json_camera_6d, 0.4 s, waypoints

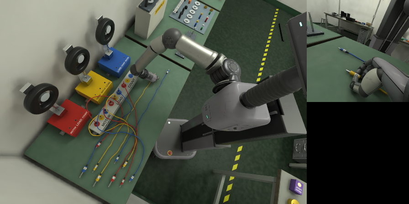R 3 -179 1041, 9 -13 99, 88 47 -2, 0, tips 15 29 90, 16 47 91, 6 37 56, -9 34 51. Base. Camera 891, 17 -35 -92
{"arm": {"position": [0.003, -0.179, 1.041], "rotation": [0.463, -0.873, -0.157, 0.882, 0.471, -0.018], "gripper": 0.000, "thumb": [0.015, 0.029, 0.090], "index": [0.016, 0.047, 0.091], "middle": [0.006, 0.037, 0.056], "ring": [-0.009, 0.034, 0.051]}, "base": [0.000, 0.000, 0.000]}

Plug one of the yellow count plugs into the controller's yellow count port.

{"arm": {"position": [0.005, -0.196, 0.987], "rotation": [0.530, -0.844, -0.083, 0.847, 0.531, 0.005], "gripper": 0.000, "thumb": [0.015, 0.033, 0.089], "index": [0.016, 0.043, 0.090], "middle": [0.006, 0.038, 0.054], "ring": [-0.009, 0.035, 0.049]}, "base": [0.000, 0.000, 0.000]}
